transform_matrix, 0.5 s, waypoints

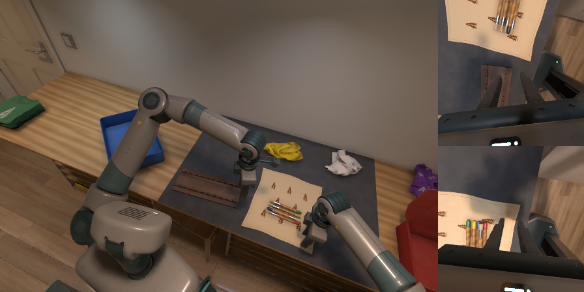R 462 -369 957, 0 1 -100, -99 -15 0, 34. L 468 -91 1043, 0 1 -100, -86 -51 0, 47. Base. Camera -1 -242 1820, 59 33 -74, 52 -85 3
right matrix: 0.146 -0.989 -0.003 0.462 -0.989 -0.146 0.006 -0.369 -0.007 0.002 -1.000 0.957; gripper: 0.034
left matrix: 0.508 -0.861 0.002 0.468 -0.861 -0.508 0.006 -0.091 -0.004 -0.004 -1.000 1.043; gripper: 0.047
base: 0.000 0.000 0.000

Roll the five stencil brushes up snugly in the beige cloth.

right matrix: 0.146 -0.989 -0.003 0.458 -0.989 -0.146 0.006 -0.373 -0.006 0.002 -1.000 0.930
left matrix: 0.299 -0.954 0.005 0.446 -0.954 -0.299 0.002 -0.156 -0.001 -0.006 -1.000 0.996; gripper: 0.037
